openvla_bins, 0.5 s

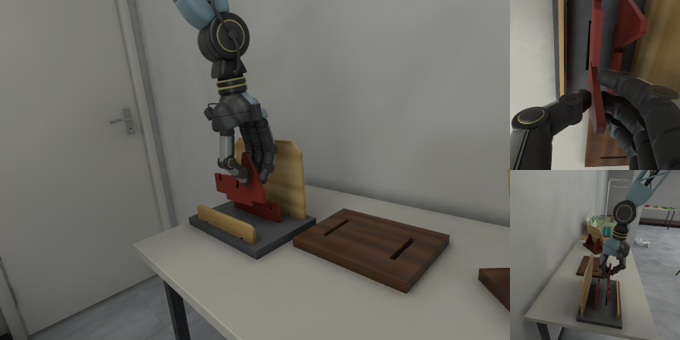R -13 8 660, 17 93 32, 70 -34 63, 2, tips 0 -15 175, 30 11 178, 0 11 178, -30 11 178. Camera 1104, -10 -96 -26

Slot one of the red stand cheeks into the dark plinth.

156 71 106 121 65 111 0 128 128 128 128 128 128 128 128 128 128 128 128
